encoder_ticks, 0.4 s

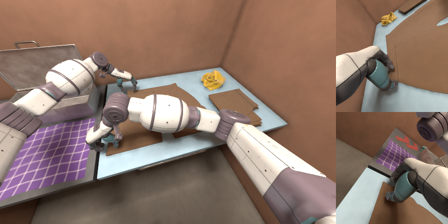R joints 86 8 -79 110 68 -68 -8, 427 301 895, 0 0 -100, -23 97 0, 43, tips 21 27 153, 29 89 155, 6 90 155. L joints 88 45 -58 69 95 -68 -50, 861 321 894, 0 0 -100, -47 88 0, 42, tips 21 -26 153, 29 -89 155, 6 -89 154. Torso joints 453. Base. Head 3 49. Camera 208 4 1407, 66 3 -75, 5 -100 0
3022,2134,1144,3297,2819,1273,1959,43,21,27,153,29,89,155,6,90,155,3049,2565,1391,2830,3130,1279,1485,42,21,-26,153,29,-89,155,6,-89,154,453,0,0,2048,2079,2603

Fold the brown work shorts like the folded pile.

3010,2138,1133,3291,2802,1286,1949,42,22,27,154,29,90,155,6,90,154,3033,2567,1393,2833,3127,1291,1479,42,22,-26,154,29,-89,155,6,-89,154,452,0,0,2048,2079,2603
